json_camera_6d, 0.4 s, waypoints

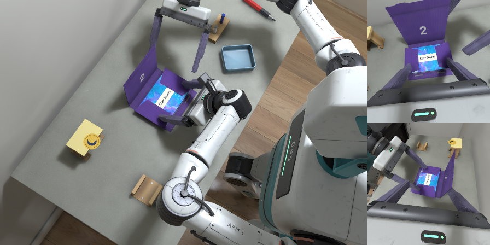R -31 -182 1161, -25 87 41, -91 -36 19, 128. L -25 -65 1198, -61 -8 79, 52 -79 33, 119. Base. Camera 1940, 9 -33 -94
{"right": {"position": [-0.031, -0.182, 1.161], "rotation": [-0.313, 0.331, -0.890, -0.915, -0.357, 0.189], "gripper": 0.128}, "left": {"position": [-0.025, -0.065, 1.198], "rotation": [-0.592, -0.614, -0.522, 0.524, -0.785, 0.329], "gripper": 0.119}, "base": [0.000, 0.000, 0.000]}

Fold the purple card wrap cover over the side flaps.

{"right": {"position": [-0.034, -0.183, 1.163], "rotation": [-0.315, 0.332, -0.889, -0.915, -0.356, 0.192], "gripper": 0.128}, "left": {"position": [-0.027, -0.058, 1.211], "rotation": [-0.613, -0.611, -0.501, 0.521, -0.789, 0.325], "gripper": 0.119}, "base": [0.000, 0.000, 0.000]}
